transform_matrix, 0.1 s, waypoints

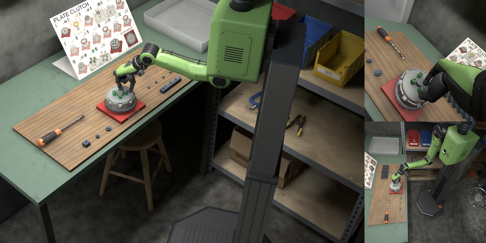R 496 -197 972, 0 0 -100, 99 -12 0, 12, tips 15 28 125, 16 65 126, 7 45 76, -10 41 68. Base. Camera -66 1321 2317, 15 -71 -69, -97 -24 4
matrix: 0.125 0.992 -0.002 0.496 0.992 -0.125 0.000 -0.197 0.000 -0.002 -1.000 0.972; gripper: 0.012; thumb: 0.015 0.028 0.125; index: 0.016 0.065 0.126; middle: 0.007 0.045 0.076; ring: -0.010 0.041 0.068
base: 0.000 0.000 0.000

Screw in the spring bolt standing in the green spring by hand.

matrix: 0.134 0.991 -0.005 0.496 0.991 -0.134 0.001 -0.197 0.000 -0.005 -1.000 0.974; gripper: 0.003; thumb: 0.001 0.035 0.125; index: 0.030 0.058 0.126; middle: 0.007 0.045 0.075; ring: -0.010 0.041 0.067
